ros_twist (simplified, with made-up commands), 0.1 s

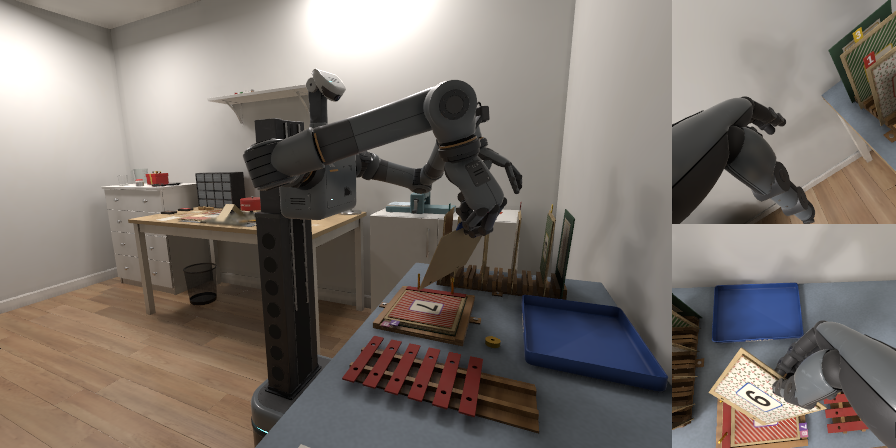R 583 -378 220, -30 54 -79, 75 -37 -54, 0, tips 17 39 123, 24 55 125, 6 55 124, -14 43 56. L 599 154 233, 0 0 -100, -100 0 0, 96, tips 17 13 122, 29 -106 123, 6 -107 125, -18 -107 121. Base. Camera 655 -1052 348, -46 87 -19, 89 46 -3

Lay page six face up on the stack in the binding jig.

right_twist: {linear: {x: -0.081, y: -0.090, z: -0.065}, angular: {x: 0.40, y: 0.41, z: -0.47}}
right_gripper: {position: 0.000}
right_thumb: {thumb_x: 0.000, thumb_y: 0.000, thumb_z: 0.000}
right_index: {index_x: 0.000, index_y: 0.000, index_z: 0.000}
right_middle: {middle_x: 0.000, middle_y: 0.000, middle_z: 0.000}
right_ring: {ring_x: 0.000, ring_y: 0.000, ring_z: 0.000}
left_twist: {linear: {x: 0.000, y: 0.000, z: 0.000}, angular: {x: 0.00, y: 0.00, z: 0.00}}
left_gripper: {position: 0.096}
left_thumb: {thumb_x: 0.000, thumb_y: 0.000, thumb_z: 0.000}
left_index: {index_x: 0.000, index_y: 0.000, index_z: 0.000}
left_middle: {middle_x: 0.000, middle_y: 0.000, middle_z: 0.000}
left_ring: {ring_x: 0.000, ring_y: 0.000, ring_z: 0.000}
cmd_vel: {linear: {x: 0.000, y: 0.000}, angular: {z: 0.00}}
